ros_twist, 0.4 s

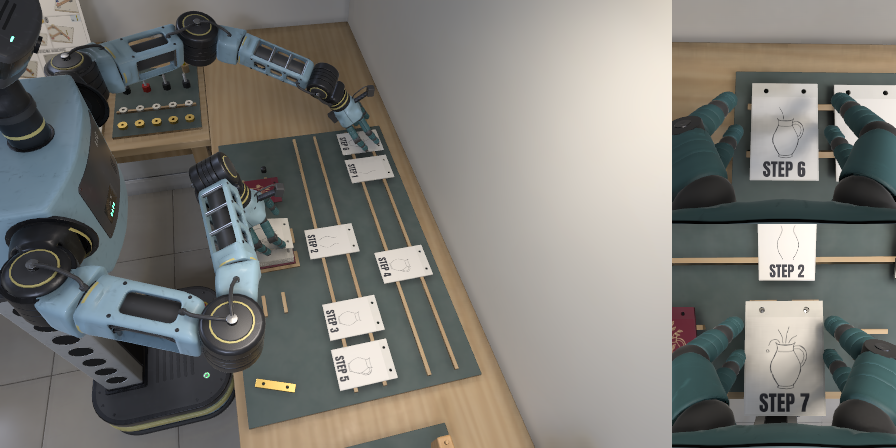R 407 -46 900, 40 0 -92, 0 -100 0, 74, tips 19 -45 131, 19 45 131, -19 48 131, -19 -47 131. L 718 264 859, 57 -1 -82, -1 -100 0, 86, tips 19 51 132, 19 -51 131, -19 -51 132, -19 51 131. Base. Camera 384 -607 1711, 17 55 -82, 97 -23 5

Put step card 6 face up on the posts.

right_twist: {linear: {x: -0.001, y: 0.000, z: -0.080}, angular: {x: 0.00, y: 0.00, z: 0.00}}
right_gripper: {position: 0.074}
right_thumb: {thumb_x: 0.000, thumb_y: 0.000, thumb_z: 0.000}
right_index: {index_x: 0.000, index_y: 0.000, index_z: 0.000}
right_middle: {middle_x: 0.000, middle_y: -0.005, middle_z: -0.002}
right_ring: {ring_x: 0.000, ring_y: 0.003, ring_z: 0.000}
left_twist: {linear: {x: 0.002, y: 0.001, z: -0.038}, angular: {x: 0.00, y: 0.00, z: 0.00}}
left_gripper: {position: 0.087}
left_thumb: {thumb_x: 0.000, thumb_y: 0.000, thumb_z: 0.000}
left_index: {index_x: 0.000, index_y: 0.000, index_z: 0.000}
left_middle: {middle_x: 0.000, middle_y: 0.000, middle_z: 0.000}
left_ring: {ring_x: 0.000, ring_y: 0.000, ring_z: 0.000}
cmd_vel: {linear: {x: 0.000, y: 0.000}, angular: {z: 0.000}}
